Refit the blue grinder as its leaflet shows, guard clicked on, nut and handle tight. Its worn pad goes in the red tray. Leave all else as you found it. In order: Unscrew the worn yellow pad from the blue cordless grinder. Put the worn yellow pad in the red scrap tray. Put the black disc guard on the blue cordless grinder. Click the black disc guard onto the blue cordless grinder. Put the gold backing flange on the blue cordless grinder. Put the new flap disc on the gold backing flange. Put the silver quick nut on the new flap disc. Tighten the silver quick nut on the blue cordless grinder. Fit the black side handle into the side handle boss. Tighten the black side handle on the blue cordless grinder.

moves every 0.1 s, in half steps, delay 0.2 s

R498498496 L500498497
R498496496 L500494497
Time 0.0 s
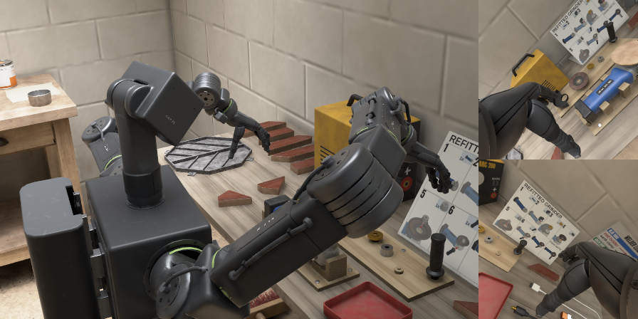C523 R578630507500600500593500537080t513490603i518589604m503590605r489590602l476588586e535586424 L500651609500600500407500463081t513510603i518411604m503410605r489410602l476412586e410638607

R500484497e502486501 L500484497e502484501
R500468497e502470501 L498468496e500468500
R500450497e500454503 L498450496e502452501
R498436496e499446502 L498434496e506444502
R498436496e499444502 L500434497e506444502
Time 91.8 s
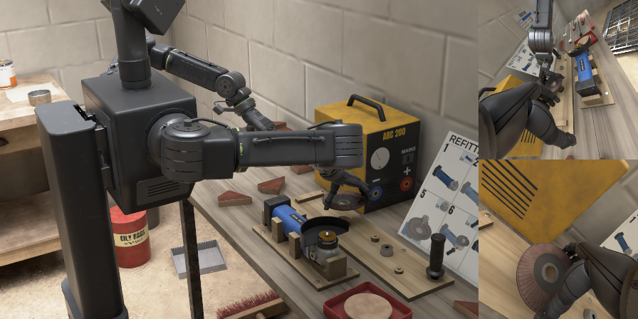C523 R563688611500600501590499544080t512480598i518601597m503598600r490592601l476591583e547612529 L507665640500600500416500554062t513498604i517424605m503423605r490423602l477424591e422599679

R473432417502498501500
R467454401502498501500t499519506r501498501
R463476393500498503500r501499500e506480401
R461490389500498503500e501482401
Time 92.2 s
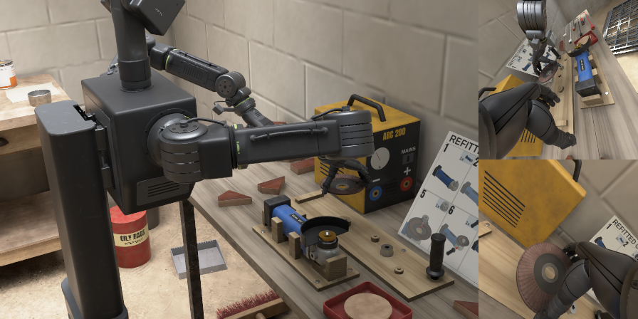C523 R559675602500600503589499545080t513479598i517600597m503598600r489591601l476591583e549605516 L507665640500600500416500554062t513498604i517424605m503423605r490423602l477424591e422599679

R462498388500498503500
R460498386t499518506i499484506r500496501
R460502386500498503500
R460502386
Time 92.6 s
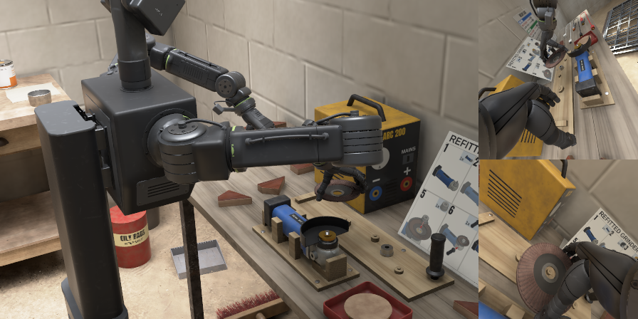C523 R554673585500600504589499546080t512480598i518600597m503598600r490592601l476591583e549603500 L507665640500600500416500554062t513498604i517424605m503423605r490423602l477424591e422598679

R462504390502498501500
R464508399
R470524420e472514422
R478538445e483518454
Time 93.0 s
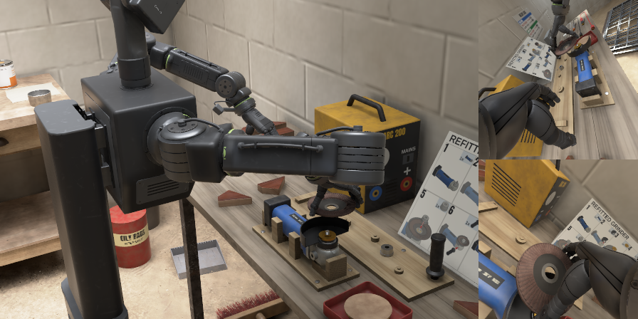C523 R548673567499600505588498547080t512479598i518600598m503597600r489591601l476591583e545604482 L507665640500600500416500554062t513498604i517424605m503423605r490423602l477424591e422598679

R487542469t499518505r501496502e491518481
R493534485
R497524493
Rt499516505r500498500 L498500499
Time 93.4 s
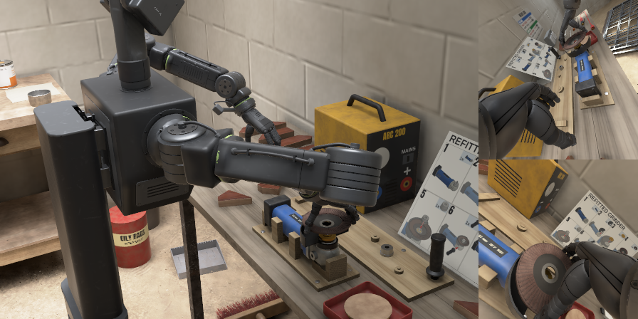C523 R545678558499600505588499547080t512480598i518600598m503598600r489591601l476591583e542607477 L507665640500600500416500554062t513498604i517424605m503423605r490423602l477424591e422599679

hold
hold
R498500499t498516505m501491502r501495502
hold
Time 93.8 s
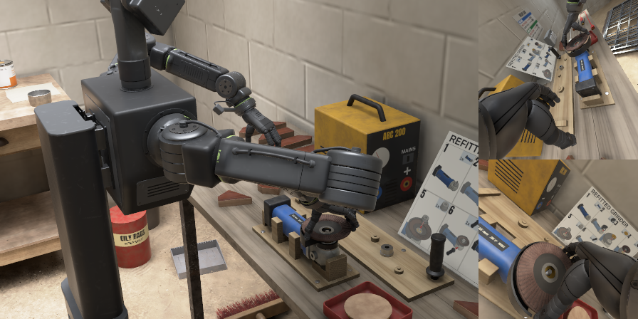C523 R545681558499600504588499547080t513480598i518600597m503598600r489592601l476591583e543608477 L507665640500600500416500554062t513498604i517424605m503423605r490423602l477424591e422599679

hold
Rr501497501
hold
R500500500
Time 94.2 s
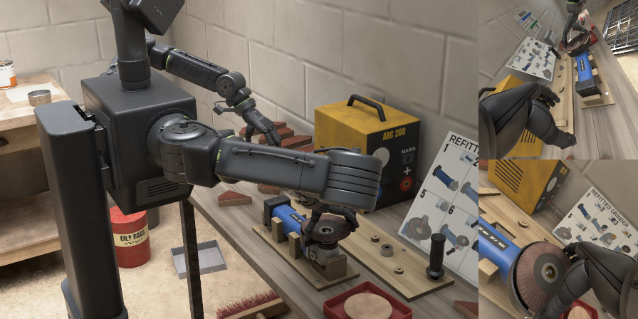C523 R545681558499600504588499547080t513480598i518600597m503598600r490592602l476591583e543608477 L507665640500600500416500554062t513498604i517424605m503423605r490423602l477424591e422599679

R502502501
R502504501
R500506500
R498506499
R498508499
R498508499
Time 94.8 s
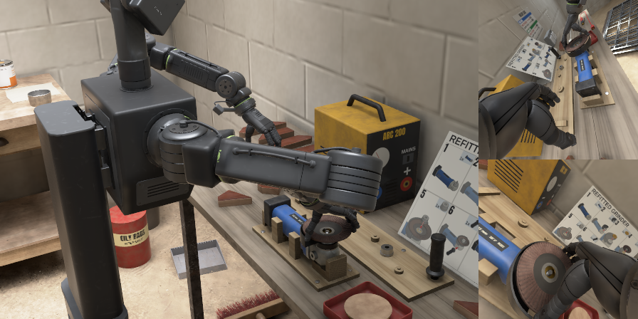C523 R545682558499600504588499547080t513480598i518600597m503598600r490592602l476591583e543609477 L508665640500600500416500554062t513498604i517424605m503423605r490423602l477424591e422599679

R498506499t497516505r501496501
hold
hold
hold
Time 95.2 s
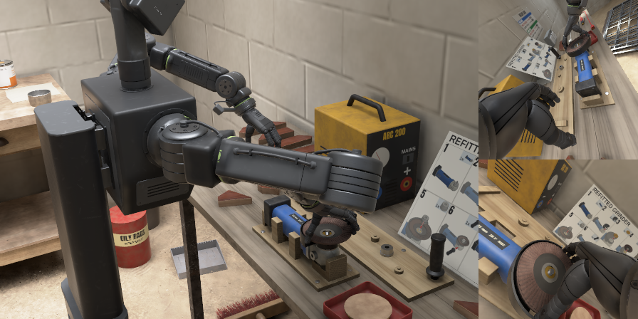C523 R545683558499600504588499547080t513480598i518600598m503598600r490592602l476591583e543610478 L507665640500600500416500554062t513498604i517424605m503423605r490423602l477424591e422599679

hold
R498500499t501512505i499489505m501493502r500497501
R498502499t499504502i500496502m500498501r500499500
Rt499500500i500501500m500501500r500501500
Rt499500499i500501499m500501499r500502499l500502499
Rt500499498i500501498m500502498r500502499l500503498
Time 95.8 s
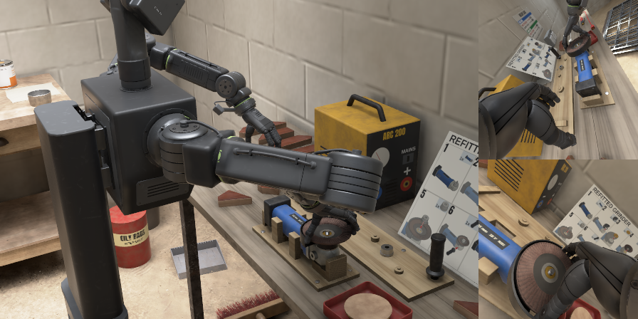C523 R545683558499600504588499547080t513478598i518601597m503598600r490592601l476591583e543610478 L507665640500600500416500554062t513498604i517424605m503423605r490423602l477424591e422599679

Rt500498498i500501498m500502498r500502498l500503498
Rt498494496i500505496m500505496r500507496l500506495
Rt499493495i499506496m500506496r500513491l499508492
Rt500496496i499503498l499508493
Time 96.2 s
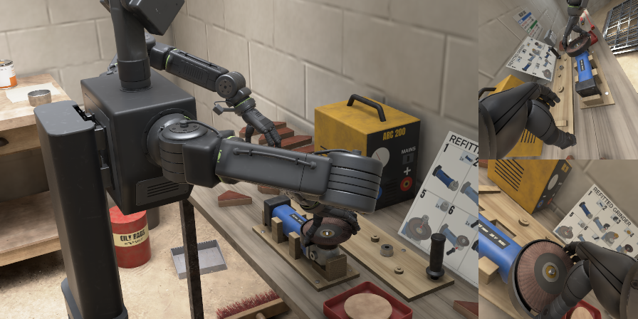C523 R545684558499600504588499547080t513476596i518604595m503601598r489595600l476594581e543610478 L507665640500600500416500554062t513498604i517424605m503423605r490423602l477424591e422599679

Rt501500499i500499501l500504496
Rl500501499
hold
R498500499l500501500
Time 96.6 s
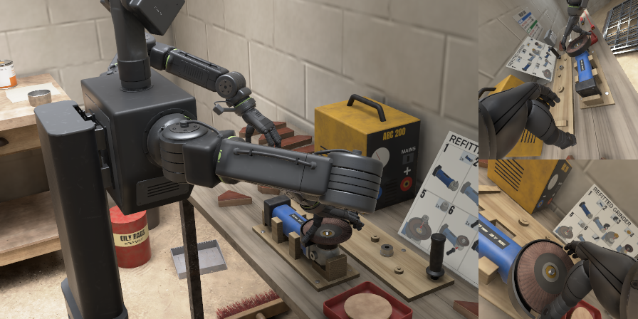C523 R545684558499600504588499547080t512472592i518607593m503607595r489607591l475602573e543610478 L507665640500600500416500554062t513498604i517424605m503423605r490423602l477424591e422599679

hold
hold
R498494499
R498488499
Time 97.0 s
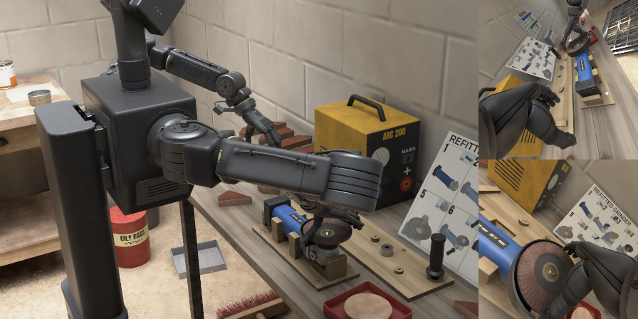C523 R545684558499600504588499547080t513472592i518606593m503607595r489607591l475602574e543610478 L507665640500600500416500554062t513498604i517424605m503423605r490423602l477424591e422599679

R500480497
R500474497
R501460498
R508450503499498502500
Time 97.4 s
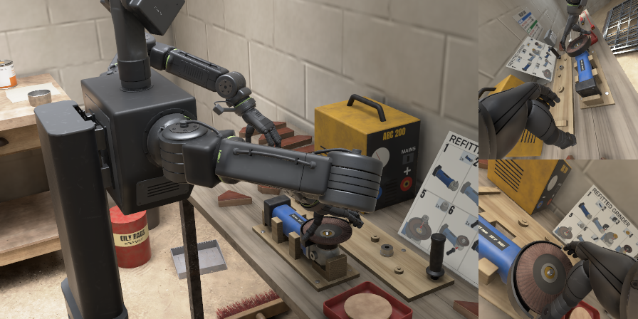C523 R545681558499600504588499547080t513472592i518606593m503607595r489607591l475601575e543609477 L507665640500600500416500554062t513498604i517424605m503423605r490423602l477424591e422599679

R533448516499482502500e496460492
R563456529498466499500e498458496
R595472542498450499500e503460507
R615484552500442497500e510464527
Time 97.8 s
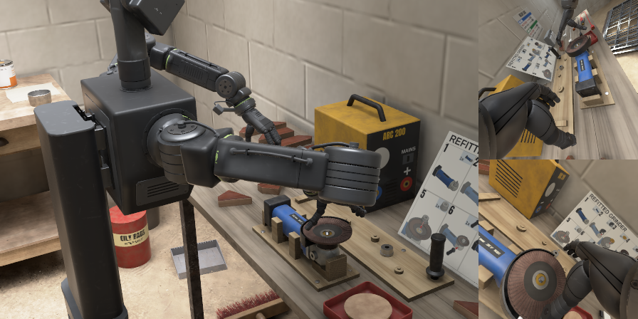C523 R549674560498600503585500553080t513472592i518606593m503607594r489607591l475601575e542604476 L507665640500600500416500554062t513498604i517424605m503423605r490423602l477424591e422599679

R627494555500436497500e516472543
R629500556501434496500e521488557
R618522551501430496500e524514566
R603544545502426494500e525548569
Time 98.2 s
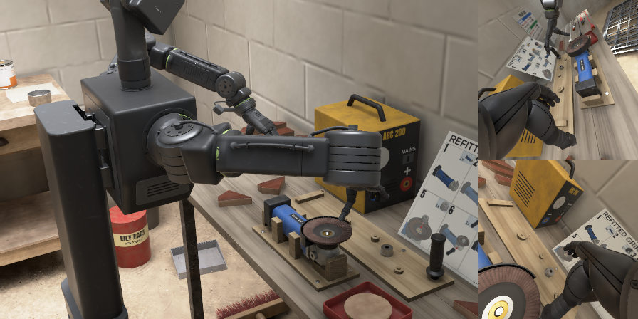C523 R568673569497600500562502578080t513472592i518606593m503607594r489607591l475601575e544599481 L508665640500600500416500554062t513498604i517424605m503423605r490423602l477424591e422599679

R575574533503428495500e519580560
R544594521505434493500e512596550
R520594509503448495500
R506582502502462497500
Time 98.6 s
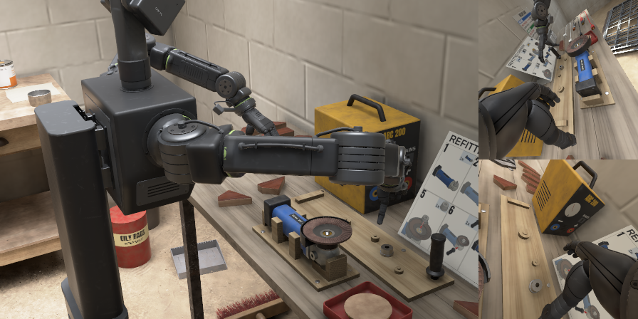C523 R582683575498600499527501596080t512472592i518606593m503607594r489607591l475601575e548608491 L508665640500600500416500554062t513498604i517424605m503423605r490423602l477424591e422599679

R498556499501474498500
R497534498
R497516498501492498500
hold
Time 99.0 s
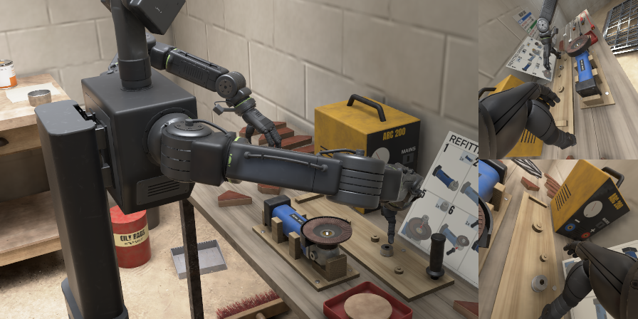C523 R583693575500600500510500600080t512472592i518606593m503607594r489607591l475601575e547617495 L508665640500600500416500554062t513498604i517424605m503423605r490423602l477424591e422599679

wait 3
Ri499499500
Rt500503503i498496503m500489503r500495502
Rt501508507i497491507m500458501r500474507l500489509
Rt501513509i496486509m501438482r501437492l503458513
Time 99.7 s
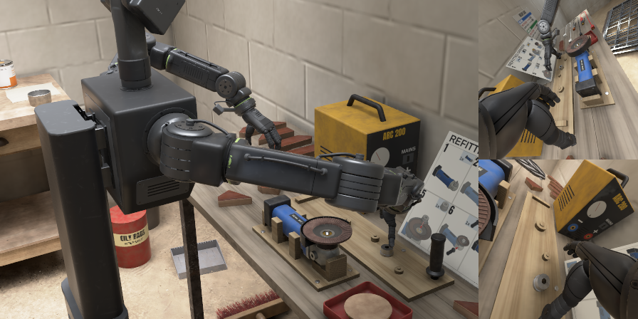C523 R583694575500600500508500600080t512472592i517606594m503606595r489607591l475601575e547619495 L507665640500600500416500554062t513498604i517424605m503423605r490423602l477424591e422599679

Rt502514507i497486507m502448470r502436467l506437493
Rt501510504i498491504m502474469r502460459l506448466
Rt499505502m501492483r501489473l503476464
Rt500501501m500498493r501499493l501496480
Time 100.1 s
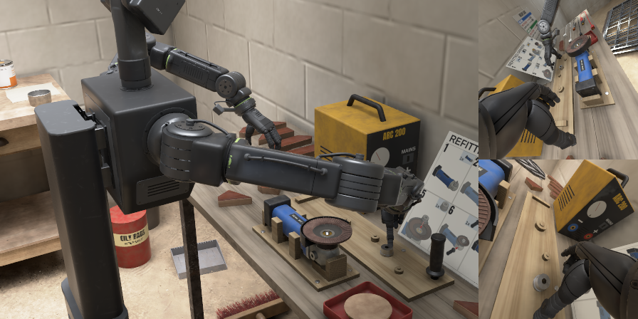C523 R583694575500600500508500600067t514486602i513591603m505541574r491538573l481544580e547619495 L507665640500600500416500554062t513498604i517424605m503423605r490423602l477424591e422599679

Rt499500500r500500498
R497504500t499510501i500496501r500500498l500500498
R497518500t499513502i500490502
R496532499t500513501i500488501
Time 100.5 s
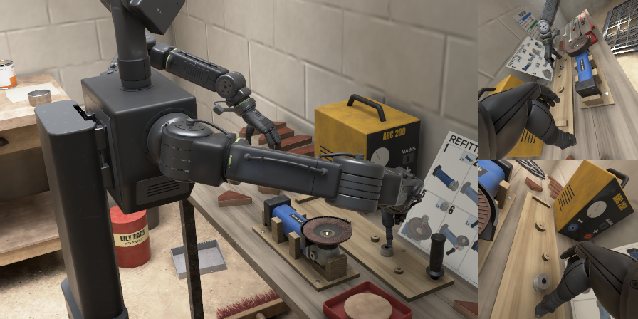C523 R583694575500600500508500600061t513489603i513589604m505537563r492534557l482532551e547619495 L507665640500600500416500554062t513498604i517424605m503423605r490423602l477424591e422599679

R497546498i500487500
R497550498t500504499i500489500
R497544498t500504499i500495500
R498534499t500499500i500498500
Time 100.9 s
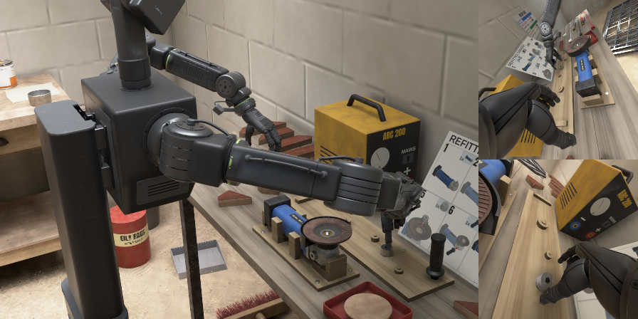C523 R583699575500600500508500600039t513504606i513575605m505537563r492534556l482532551e547622496 L507665640500600500416500554062t513498604i517424605m503423605r490423602l477424591e422599679

R498520499t500508500i500490499m500500498r500500499l501501499
Rt500501500i500498500m500500499r501500500
Rt500502499r500500501
R498500499i500502500m500500501r500500501
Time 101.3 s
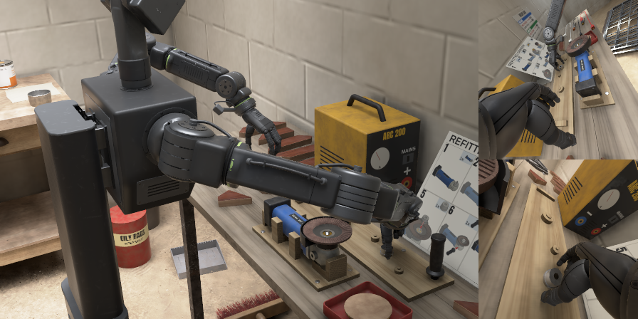C523 R583705575500600500508500600030t513508605i513565605m505537562r492534555l482533550e546627498 L508665640500600500416500554062t513498604i517424605m503423605r490423602l477424591e422599679

Rt500510499i501490499m500500499r499500499l500500499
Rt500502500i500501500m500500501r500500499l500499500
hold
Rm500500501l500500501
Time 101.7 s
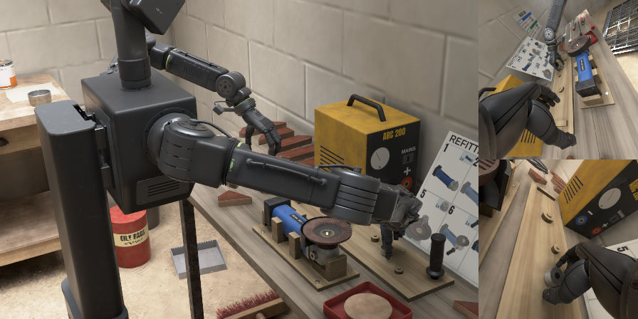C523 R583706575500600500508500600024t513513604i513562605m505537561r492534555l482533549e546627498 L507665640500600500416500554062t513498604i517424605m503423605r490423602l477424591e422599679

Rt500501500i500498500
Rt500508500i500491500
Rt500512500i500488500
Rt500512500i500490500
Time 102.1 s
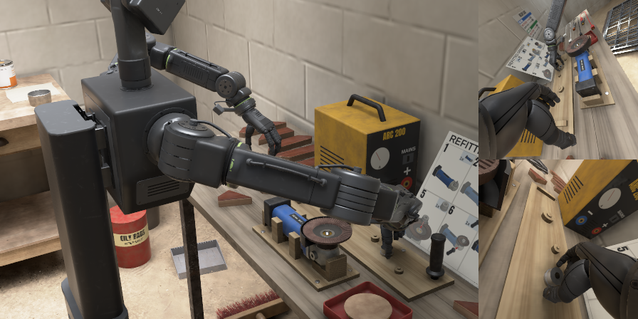C523 R583706575500600500508500600028t513511604i513567605m505537563r492534555l482533550e546627498 L507665640500600500416500554062t513498604i517424605m503423605r490423602l477424591e422599679

Rt500503499i500497499
Rt500506498i501493498m500500498r500500499l500500498
Rt501511497i502488496m500500497r500500497
Rl501500498
